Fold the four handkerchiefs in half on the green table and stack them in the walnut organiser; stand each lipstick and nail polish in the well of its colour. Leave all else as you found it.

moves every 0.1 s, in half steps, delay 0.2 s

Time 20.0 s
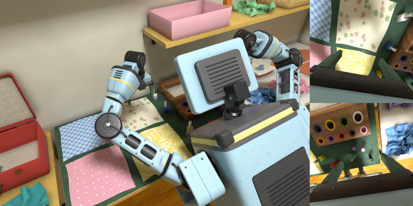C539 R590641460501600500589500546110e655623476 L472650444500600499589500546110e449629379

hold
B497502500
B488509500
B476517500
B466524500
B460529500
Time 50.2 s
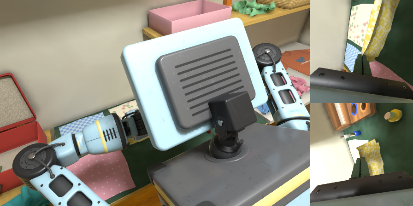C539 R504649424466568565531573440002e591588415 L463649403466568565531573439002e417608326

R485456533514502508500e504500500 L483454532515500507500
R487466523510500507500e501496498 L489466524511500505500
R492482512507500503500e498498499 L492482512
R497492507 L498492505504500502500
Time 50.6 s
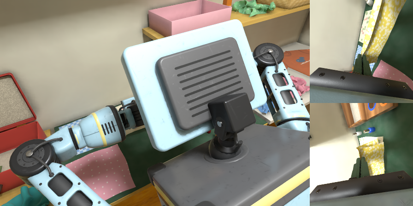C539 R500638432463559572527581448002e592588415 L459638411463559572527581448002e418603326

hold
hold
L500500500
hold
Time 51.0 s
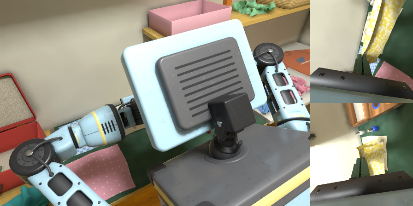C539 R500637433462557573526582450002e592588415 L459637412462557573526582450002e418603326

hold
B500499500
B501496500
B502492500
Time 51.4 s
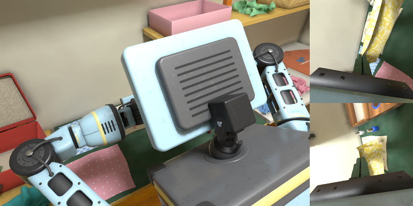C539 R500637433462557573526582450002e592588415 L459637412462557573526582450002e418603326

B503488500
B504485500
R502500501 B505481500
B506478500
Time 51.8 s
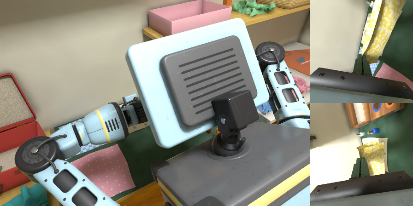C539 R503637437463557573526582450002e596588418 L462637415462557573526582450002e421603329

B506475500
B507473500
B507470500
B508468500
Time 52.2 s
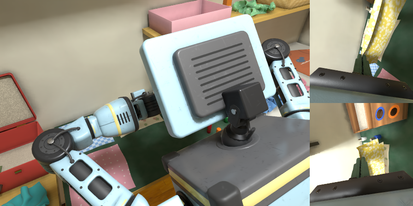C539 R511637444462557573526582450002e604588425 L470637423462557573526582450002e429603336

B509466500
B509465500
B509464500
B509462500
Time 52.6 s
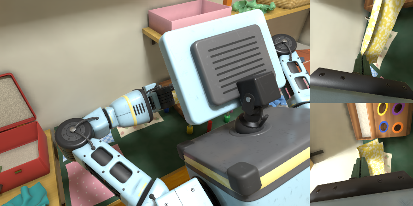C539 R523637454462557573526582450002e615588435 L482637433462557573526582450002e441603346

B510461500
B510461500
B510461499
B510461500
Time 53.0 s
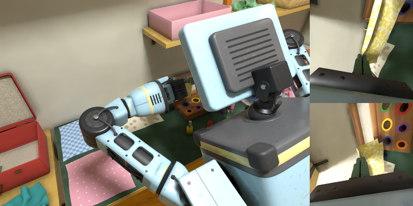C539 R534637464462557573526582450002e625588444 L493637443462557573526582450002e450603355

B510462500
B509463500
B509465500
B508466500
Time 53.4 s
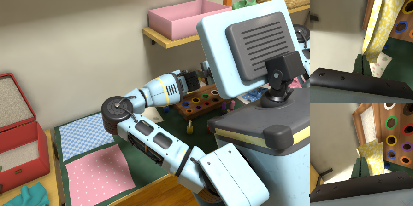C539 R549637477463557573526582450002e641588458 L507637456462557573526582449002e466603369

B508468500
B508470500
B507473500
B506476500
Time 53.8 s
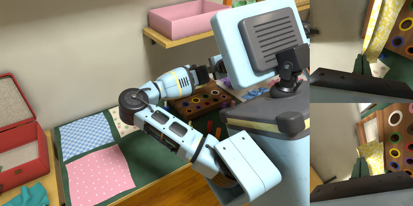C539 R559637486462557573526582450002e652588467 L518637465462557573526582449002e477603379

B505479500
B505482500
B504485500
B503488500
